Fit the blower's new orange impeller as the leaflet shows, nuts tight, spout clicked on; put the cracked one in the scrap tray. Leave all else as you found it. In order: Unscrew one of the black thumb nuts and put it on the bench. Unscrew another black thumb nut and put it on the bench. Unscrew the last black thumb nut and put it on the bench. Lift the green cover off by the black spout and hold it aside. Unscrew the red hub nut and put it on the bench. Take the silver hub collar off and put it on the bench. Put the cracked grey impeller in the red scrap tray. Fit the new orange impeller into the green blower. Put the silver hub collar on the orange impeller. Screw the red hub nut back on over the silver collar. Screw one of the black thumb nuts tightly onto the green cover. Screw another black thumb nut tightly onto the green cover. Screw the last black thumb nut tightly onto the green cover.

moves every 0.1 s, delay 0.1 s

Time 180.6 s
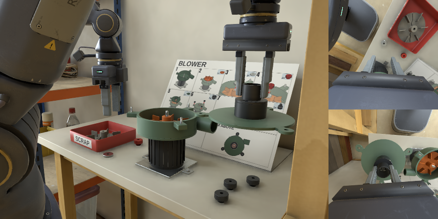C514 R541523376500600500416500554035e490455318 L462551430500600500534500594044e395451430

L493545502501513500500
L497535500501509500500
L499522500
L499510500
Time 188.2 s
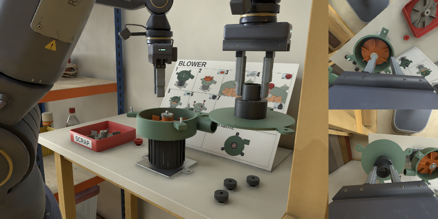C514 R541523376500600500416500554035e489455318 L494532429500600500495500600041e415458426

L473519539500519500500
L475526537500519500500
L479534531500519500500
L484541524501519500500
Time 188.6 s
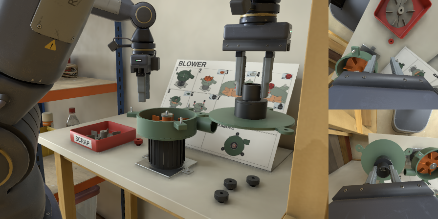C514 R542523376500600500416500554035e489455318 L483542446500600500524500597041e409460436

L489545516501519500500
L493546509500518500500
L496542504500515500500
L497530501500508500500
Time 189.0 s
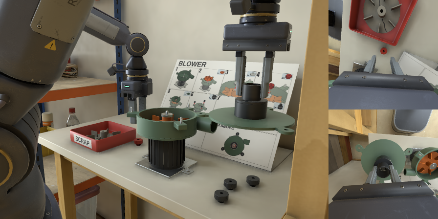C514 R542523376500600500416500554035e489455318 L480562453500600500550501587041e413466443

L498518500
hold
L499501499
hold
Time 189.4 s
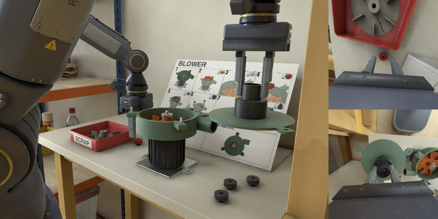C514 R541523376500600500416500554035e489455318 L479569453500600500554501584041e414468444

hold
L499508500
L499516500
L499516500
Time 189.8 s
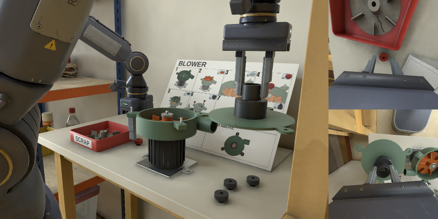C514 R542523376500600500416500554035e489455318 L480573453500600500554501584041e416469444

L499512500500500499460
hold
L498501500
hold
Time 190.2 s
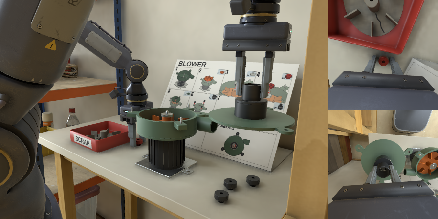C514 R542523376500600500416500554035e489455318 L479576453500600500554500584026e417470445

hold
hold
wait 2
L499490500500497500500
L499479500500491500500
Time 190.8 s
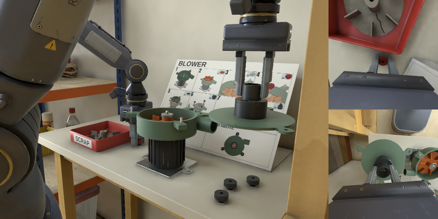C514 R542523376500600500416500554035e489455318 L479575453500600500552500585025e416470444

L499469499500475500500
L499463499500458500500
L499460499500450500500
L500460498500448501500
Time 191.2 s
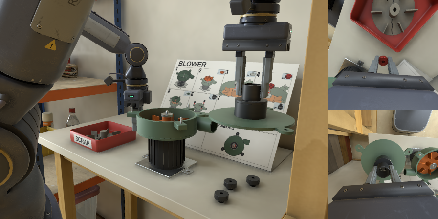C514 R541523376500600500416500554035e489455318 L480560453501600500500500600025e412462437

L503461494500449501500
L505464490500450500500
L509466484500448500500
L512471479500449500500
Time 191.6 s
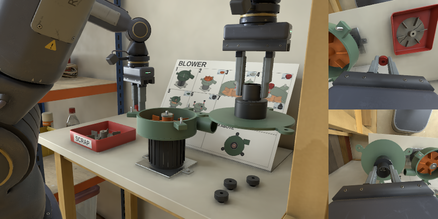C514 R541523376500600500416500554035e489455318 L482544448500600500429500571025e412457427

L515477475500449500500
L517483471500448499500
L519489469500449499500
L520492467500448500500
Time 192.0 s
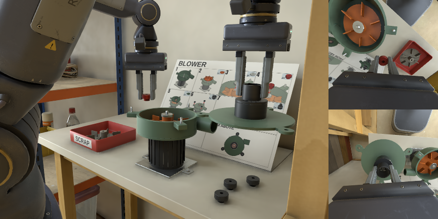C514 R542523376500600500416500554035e489455318 L490536436500600500400500502025e417456416

L520495467499448500500
L520496467500448499500
L519499469500450499500
L517502472500455499500
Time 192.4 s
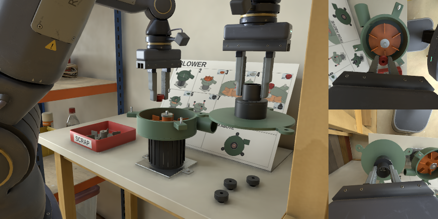C514 R542523376500600500416500554035e489455318 L499535422500600500427500431025e424459404

L510507481500469500500
L503509491500486500500
L500506498
hold
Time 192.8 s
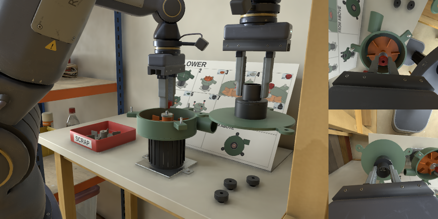C514 R542523376500600500416500554035e489455318 L502538416500600500450500413025e427461399

hold
hold
L499501500
L499502500
L498504500500499500500
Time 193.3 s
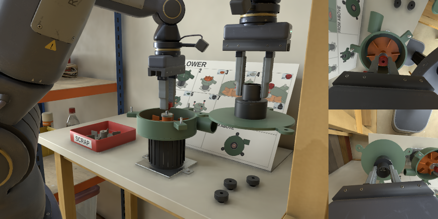C514 R542523376500600500416500554035e489455318 L502539416500600500450500413025e428461399

L498506500500503500500
L499504500500523500500
L499501500500544500500
L499501500500555500500
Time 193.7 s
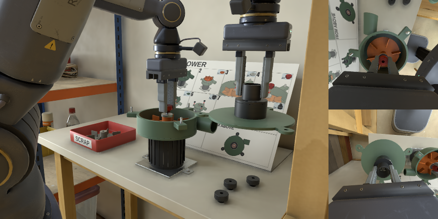C514 R541523376500600500416500554035e489455318 L502540416500600500424500435025e427461401

L499501500500556500500
L499501501500557500500
L499500501500556500500
L499500501500556500500
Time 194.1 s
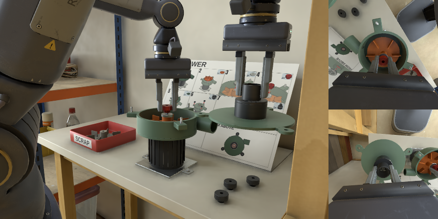C514 R541523376500600500416500554035e490455318 L502540416500600500401500514025e426461408

L499500501500556500500
L500500501500556500500
L500500501500556500500
L500500501500556500500
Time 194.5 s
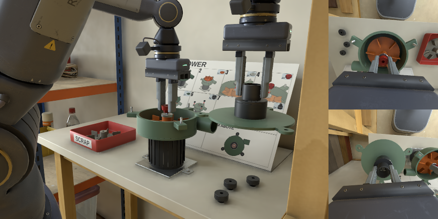C514 R541523376500600500416500554035e490455318 L502540416500600500444500583025e426462415

L500500501500557500500
L500500501500556499500
L500500500500556499500
L500500500500555500500
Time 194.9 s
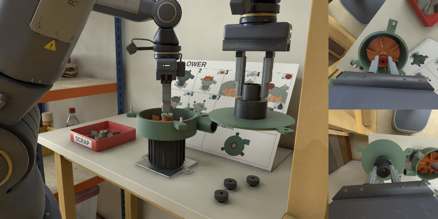C514 R542523376500600500416500554035e490455318 L502540416500600500525500597025e425464421

L500500500500556499500
L500500500500556499500
L500500500500557500500
L500500500500556499500
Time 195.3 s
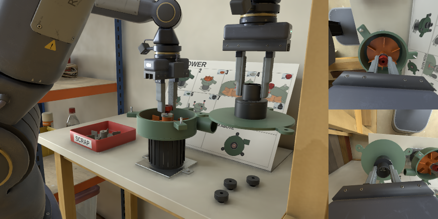C514 R542523376500600500416500554035e490455318 L502540416499600500589500545025e426466427

L500500500500556499500
L500500500500556500500
L499500500500556499500
L499500500500557499500
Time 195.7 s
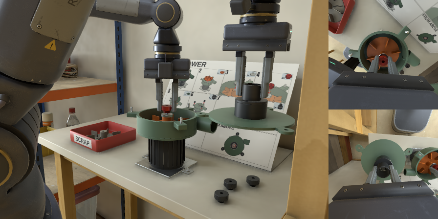C514 R542523376500600500416500554035e489455318 L502540416500600500593500464025e426469432

L499500500500557500500
L499500500500555500500
L499500500500551499500
L499500500500533500500
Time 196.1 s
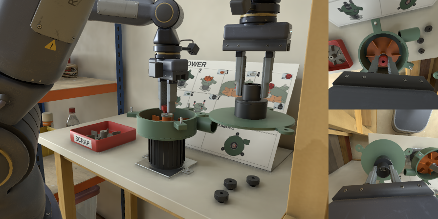C514 R542523376500600500416500554035e489455318 L502541416500600500536500407025e426472436

L498500501500511500500
hold
L498500501500500500500
hold
L498500501500500500511
